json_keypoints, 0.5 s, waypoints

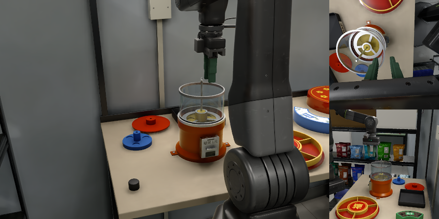R 257 -366 1086, 0 0 -100, -55 83 0, 26. Camera 35 536 1364, 35 -86 -38, -93 -37 -3
{"arm": {"points": [256.2, -365.9, 1205.6, 269.3, -385.0, 1085.6, 243.9, -346.6, 1085.5]}}

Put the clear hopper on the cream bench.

{"arm": {"points": [256.2, -366.4, 1127.1, 269.4, -385.2, 1007.1, 243.7, -347.0, 1007.1]}}
